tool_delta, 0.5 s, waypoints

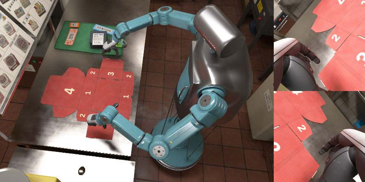R -125 1175 1043, 9 100 1, -99 9 -9, 49, tips 15 3 125, 15 90 125, 6 44 75. L -167 1174 526, 9 100 -2, 96 -9 -25, 48, tips 15 -4 124, 15 -90 125, 6 -43 74. Base. Camera 2115, 4 84 54, 100 -4 0

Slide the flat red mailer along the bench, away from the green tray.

R495532519500500500501t500500500i500500500m500500499 L494466520503500497501t500500500i500500500m500501500 B500500500
